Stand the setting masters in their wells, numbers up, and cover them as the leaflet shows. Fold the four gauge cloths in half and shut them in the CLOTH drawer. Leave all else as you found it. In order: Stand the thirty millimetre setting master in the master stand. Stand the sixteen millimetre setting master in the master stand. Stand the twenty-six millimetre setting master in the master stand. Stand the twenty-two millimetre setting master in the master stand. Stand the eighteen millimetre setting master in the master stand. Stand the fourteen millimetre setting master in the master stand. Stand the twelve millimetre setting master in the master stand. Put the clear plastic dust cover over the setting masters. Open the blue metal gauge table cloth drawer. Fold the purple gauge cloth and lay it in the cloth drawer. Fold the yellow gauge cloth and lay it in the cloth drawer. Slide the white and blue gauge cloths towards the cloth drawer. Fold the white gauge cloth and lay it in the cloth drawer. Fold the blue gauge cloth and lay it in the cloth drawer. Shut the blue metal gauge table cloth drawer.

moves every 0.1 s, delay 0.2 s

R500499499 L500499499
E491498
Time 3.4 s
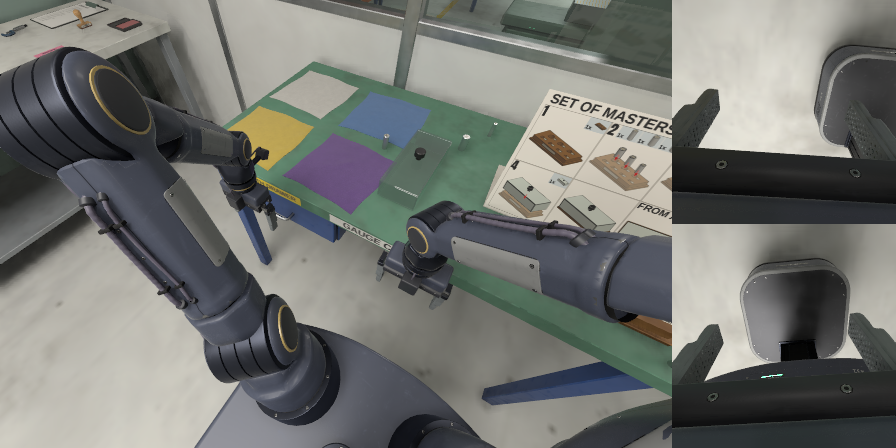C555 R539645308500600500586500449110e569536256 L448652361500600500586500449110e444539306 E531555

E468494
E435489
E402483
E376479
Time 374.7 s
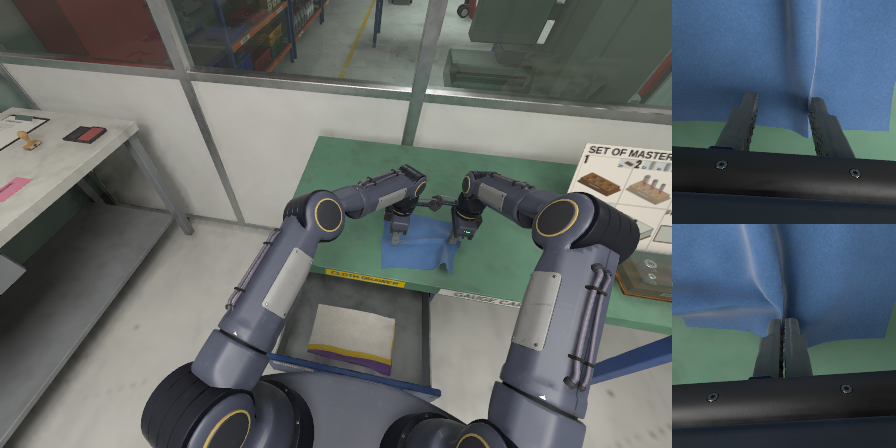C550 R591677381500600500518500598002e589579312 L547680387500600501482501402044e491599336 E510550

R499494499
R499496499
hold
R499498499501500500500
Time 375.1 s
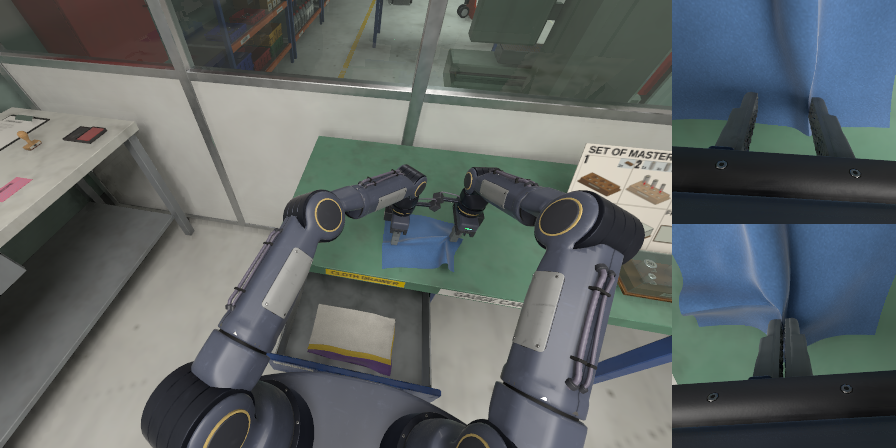C550 R591675381500600500518501598002e589578312 L547680387500600501482501402044e491599336 E510550

hold
R500499499
hold
L499500498
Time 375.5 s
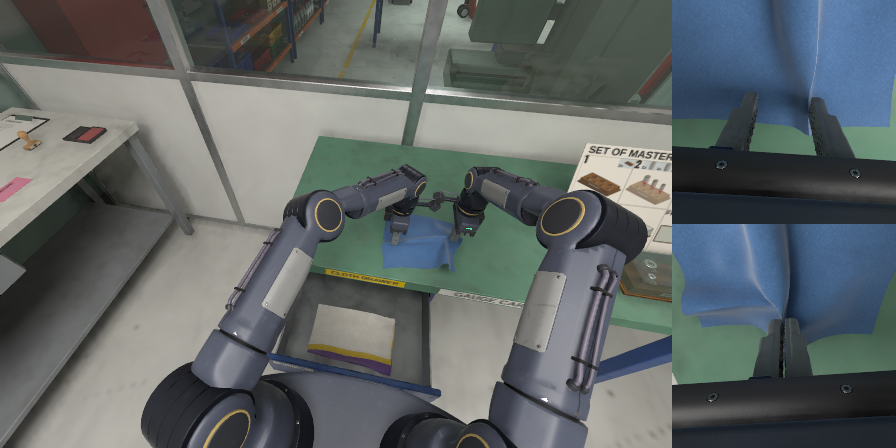C550 R591674381500600500518500598002e589578311 L547680387500600501482501402044e491599336 E510550

L499501496
L500501495499499501500
L500501494
L500503495
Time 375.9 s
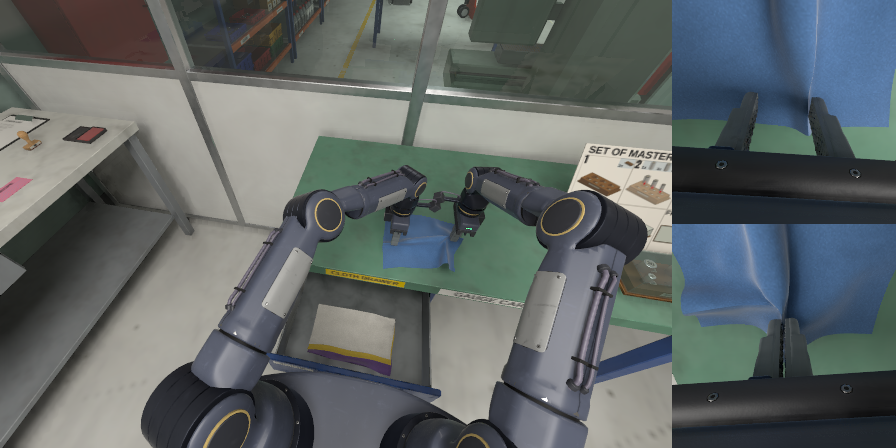C550 R591674381500600500518500598002e589578311 L548680386500600500482500402044e491600336 E510550

L499504497
L500505498
L500505500
L500504502
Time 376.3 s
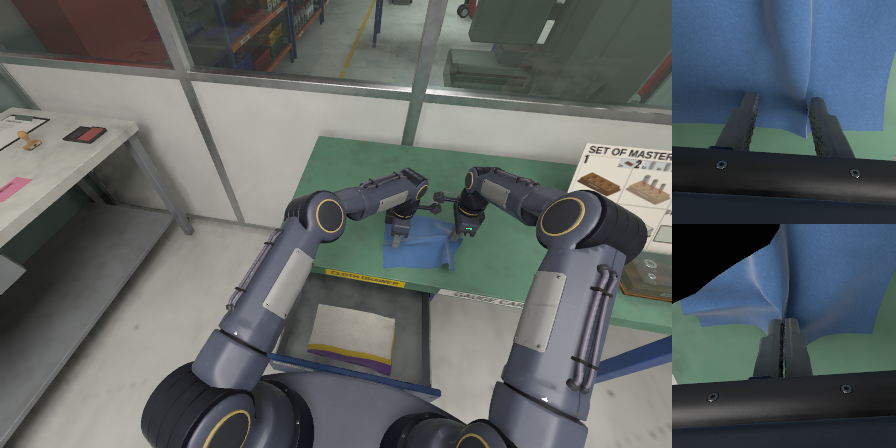C550 R591674381500600500518500598002e589578311 L548682385499600500482500402044e491600336 E510550

L499502503
L499501503
hold
L498501501
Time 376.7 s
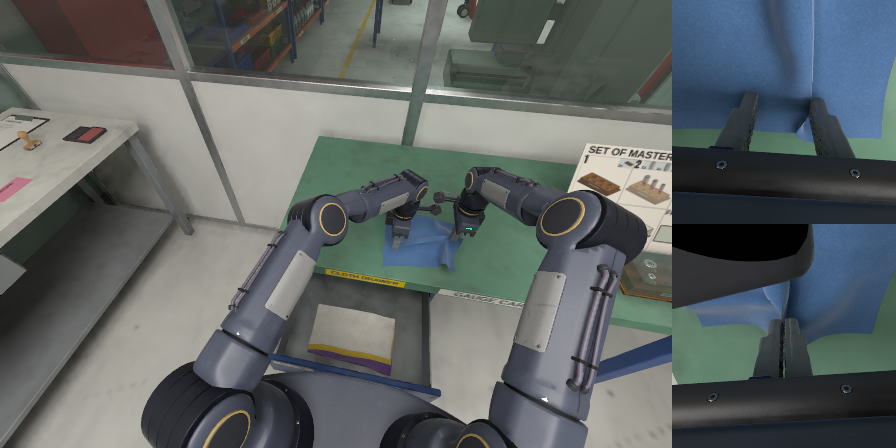C550 R591674381500600500518500598002e589578312 L548683386499600499483499402044e493603336 E510550

L498501501
hold
hold
hold
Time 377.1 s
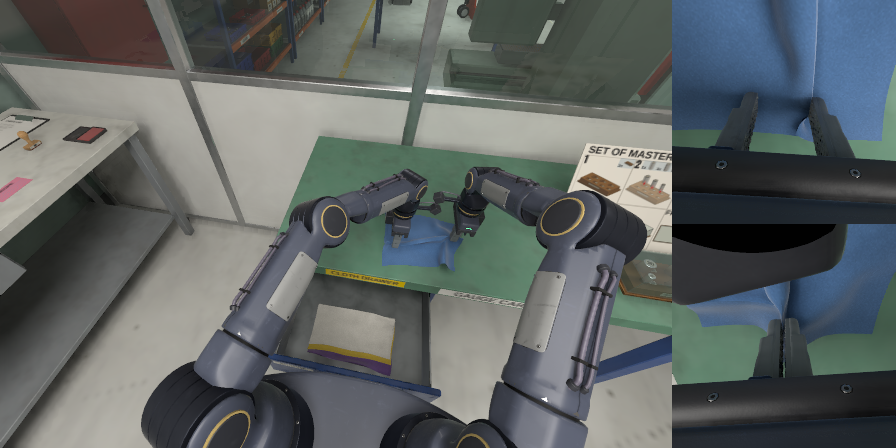C550 R591675381500600500518500598002e589578311 L549684386499600499483499402044e493603335 E510550

hold
L498501499
L498502499
hold
L498502499
L498502499
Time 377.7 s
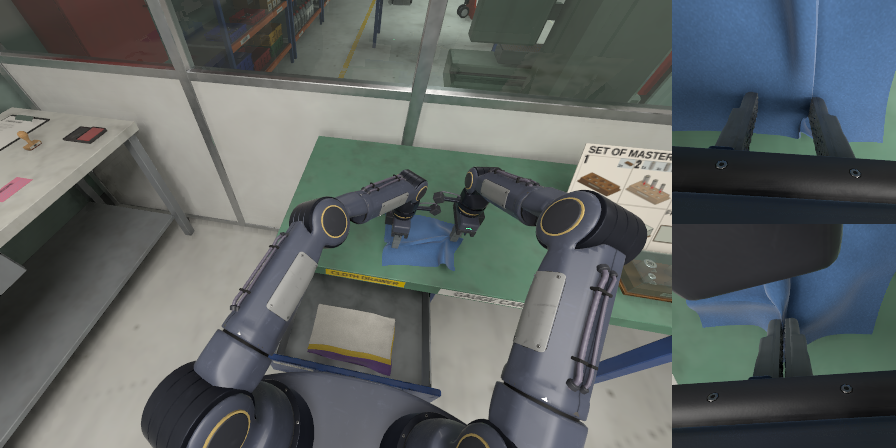C550 R591675381500600500518500598002e589578312 L549684386500600499483499402044e493603336 E510550

L498502499
L498503499
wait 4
L498503499501500500493
hold
L498504499
L498504499500500500504
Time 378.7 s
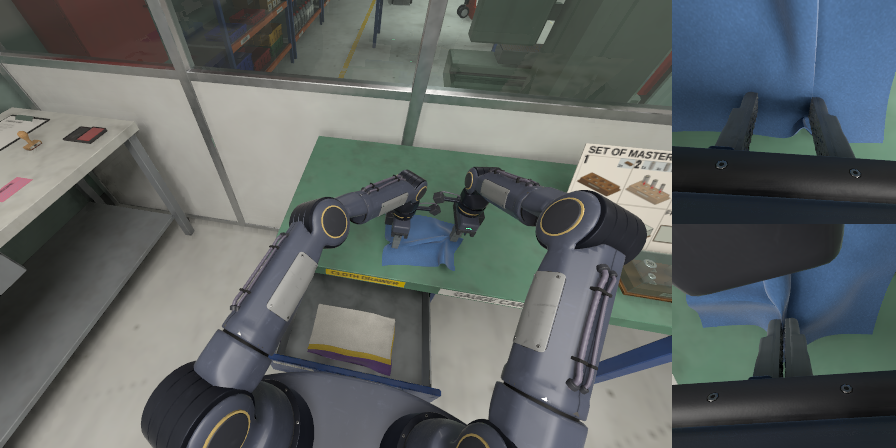C550 R591675381500600500518500598002e589578312 L549684386500600500483500401044e493603336 E510550

L499503501501500500493
hold
hold
L498503501501500500504
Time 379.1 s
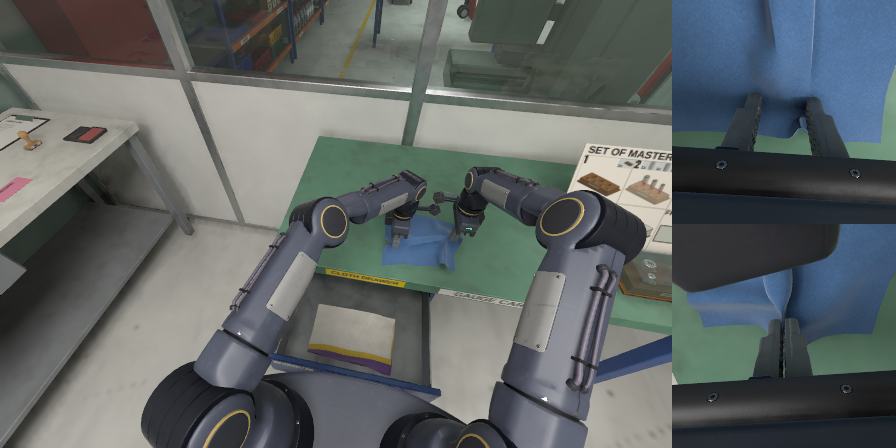C550 R591675381500600500518500598002e589578312 L549684386500600499483499401039e493604336 E510550

L498503501501500500504
L498503501501500500504
hold
L498503500501500500504
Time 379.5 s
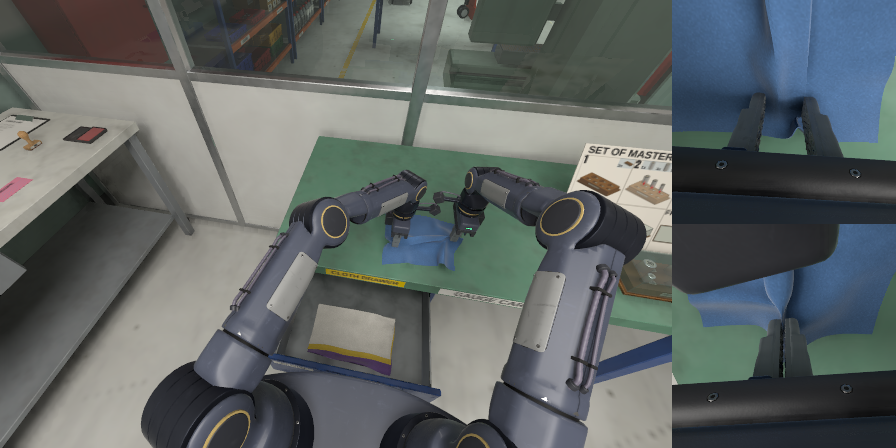C550 R591674381500600500518500598002e589578312 L549684386500600499483499402032e493604336 E510550

hold
L499503501501500500493
hold
hold
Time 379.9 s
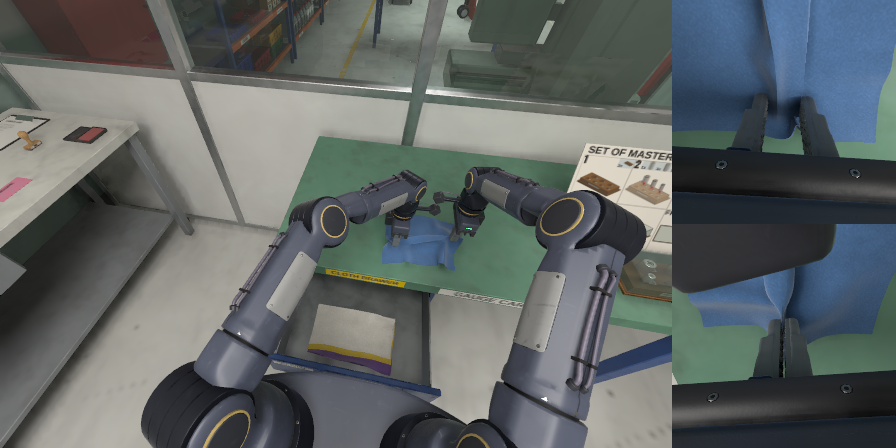C550 R591674381500600500518500598002e589578312 L549684386500600499483499401028e493604336 E510550

hold
L498503501501500500493
hold
L498503500501500500495
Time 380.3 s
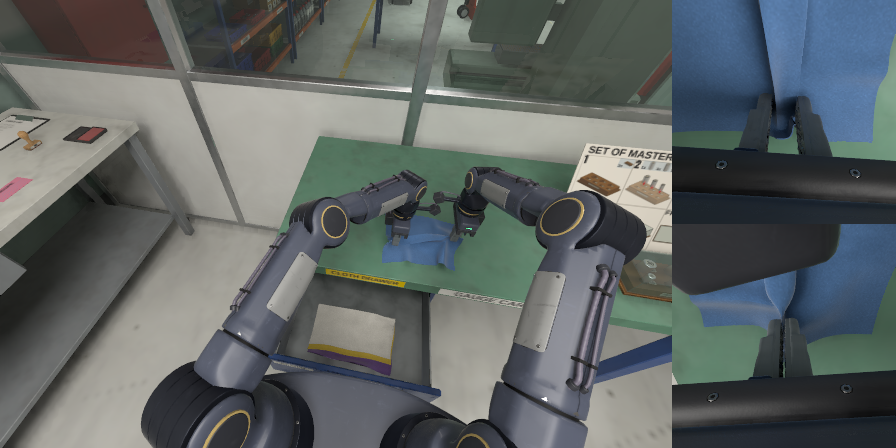C550 R591674381500600500518500598002e589578312 L549684386500600499483499402014e493604336 E510550

hold
L498503499500500500497
hold
L499504498500500500497
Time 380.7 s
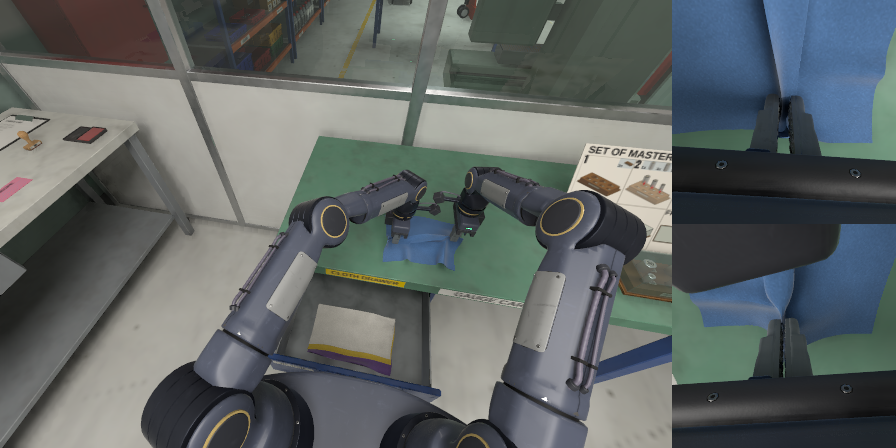C550 R591674381500600500518500598002e589578312 L549684387500600500483500401003e493603336 E510550

hold
L499503498
L499503498500500500504
hold
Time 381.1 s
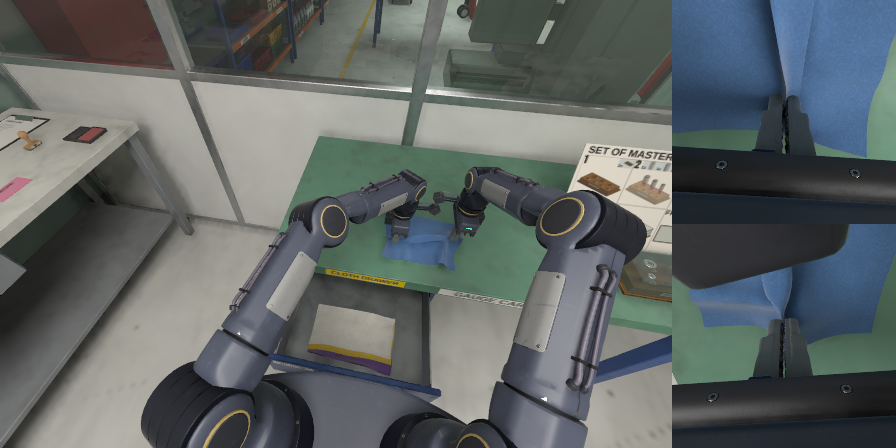C550 R591674381500600500518500598002e589578312 L549684387500600500483500401003e493603336 E510550

L499504498
hold
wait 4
R501495498500498499500 L497495498499499500490
R502490497500496499500 L495486497499498500500
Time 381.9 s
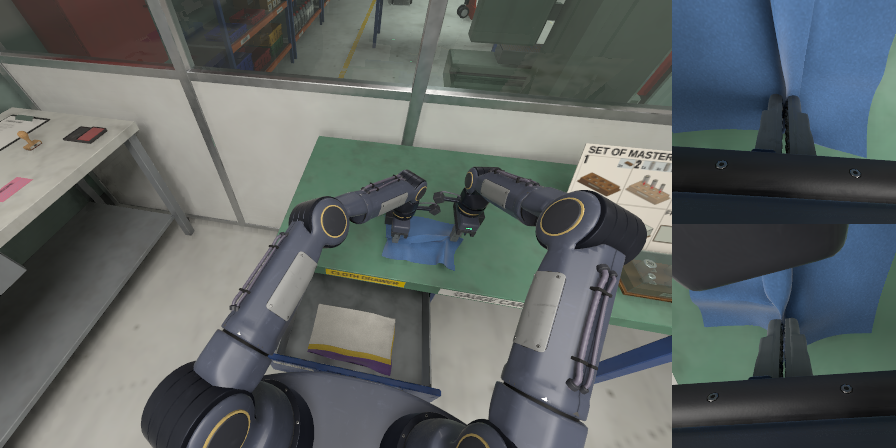C550 R591674381500600500518500598002e589578312 L549684387500600500483500401003e493603336 E510550

R501485496 L495476497
R500482495 L496471496
R499482494 L496470495
R498482494 L496471495
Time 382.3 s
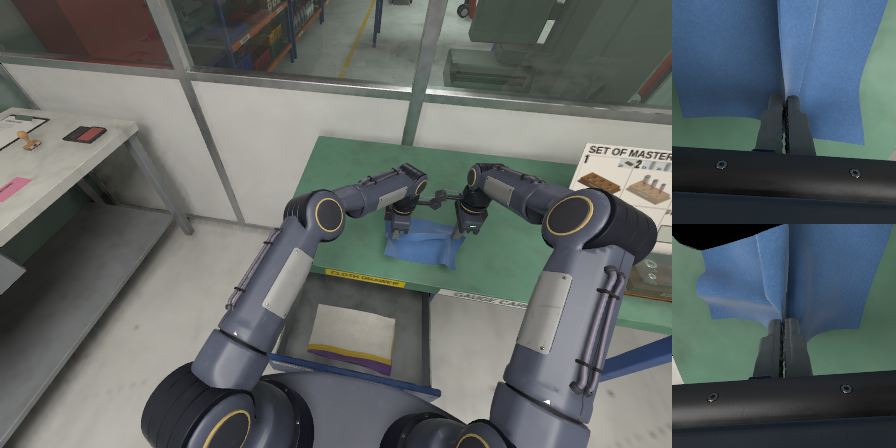C550 R592668379500600501514499599002e589575309 L547674386500600499485500401003e490597335 E510550

R498482494500501500500 L497471495
R498482493 L497471494500501500500
R498483493 L497475493
R497482493 L497479494
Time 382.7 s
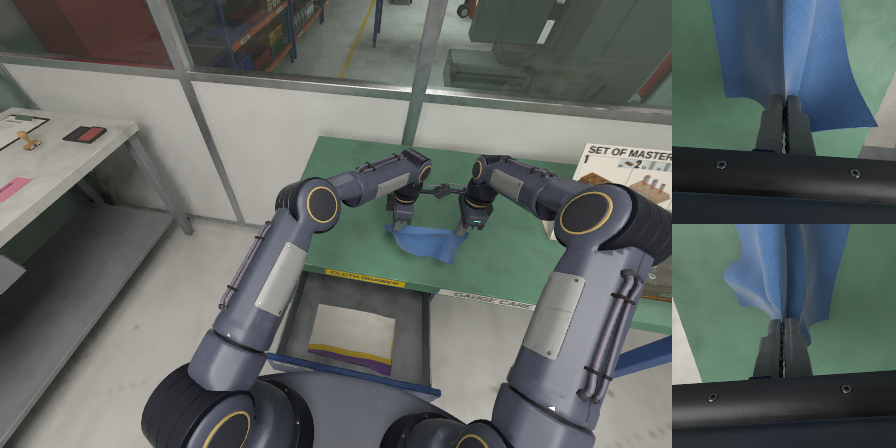C550 R591662377500600501515499599002e589569306 L547664384500600499484499401003e488589334 E510550

R497482494499501499500 L497483494
R497483493 L497483494
R498484494 L497484494500501500500
R498485494 L498485495
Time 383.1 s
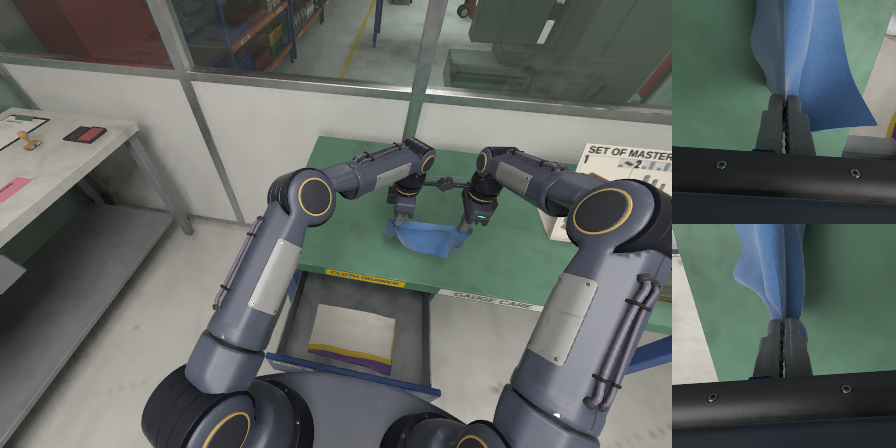C550 R590655375501600500516500599002e588565303 L546656382500600499484499401003e486583333 E510550

R498488496 L498488496
R498492497 L498492497
L498496498
R499498498
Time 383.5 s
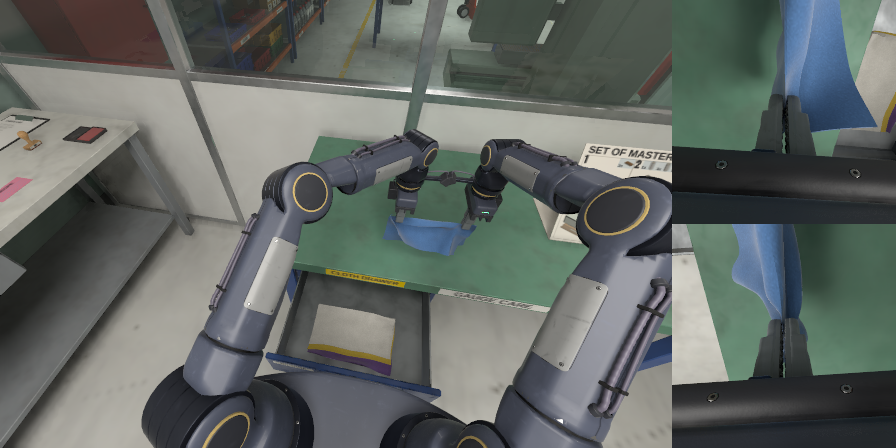C550 R590650373500600500516500599002e588562300 L546651380500600500483500401003e485580332 E510550

hold
hold
hold
hold
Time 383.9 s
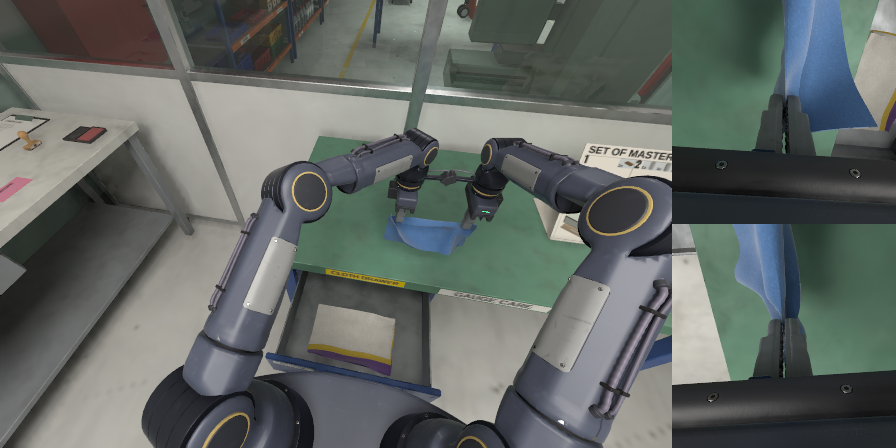C550 R590650373500600500516500599002e588562300 L545651380500600499483499401003e485580332 E510550

hold
hold
hold
hold
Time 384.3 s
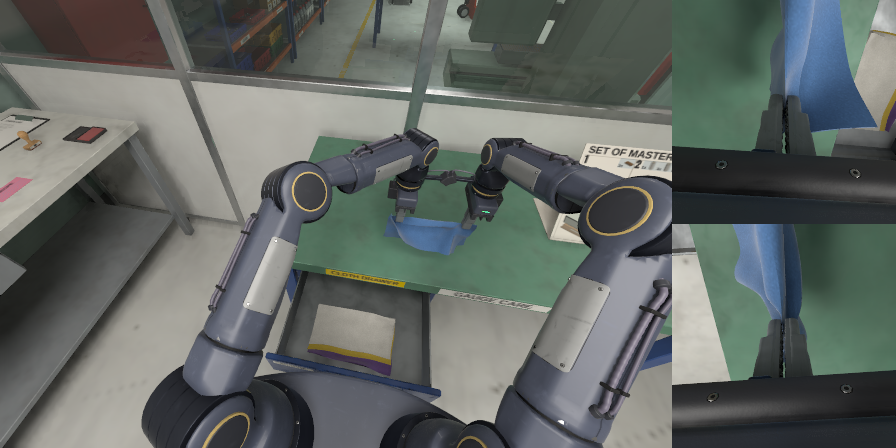C550 R590650373500600500516500599002e588562300 L545651380500600499483499401003e485580332 E510550

hold
hold
hold
hold
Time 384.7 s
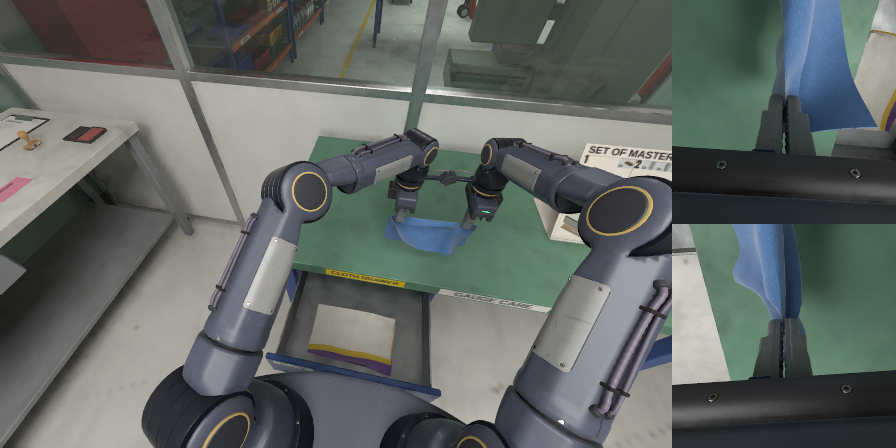C550 R590650373500600500516500599002e588562300 L545651380500600499483499401003e485580332 E510550

hold
hold
hold
hold
